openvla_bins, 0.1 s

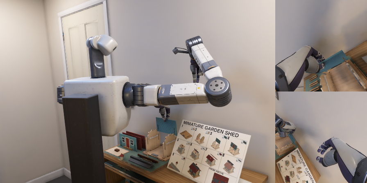R 320 -60 1292, 6 99 15, 38 -16 91, 14, tips 15 32 124, 23 61 126, 6 61 125, -10 40 66, -21 39 59. L 187 189 1568, 10 98 19, -72 20 -67, 0, tips 15 -39 124, 24 -53 126, 7 -55 125, -10 -43 56, -22 -41 51. Base. Camera 668, -7 -99 -15

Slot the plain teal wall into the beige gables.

128 128 128 128 128 128 38 128 128 128 128 128 128 128 128 128 128 128 128 128 128 128 128 132 129 128 124 129 0 128 128 128 128 128 128 128 128 128 128 128 128 128 128 128 128 128 128
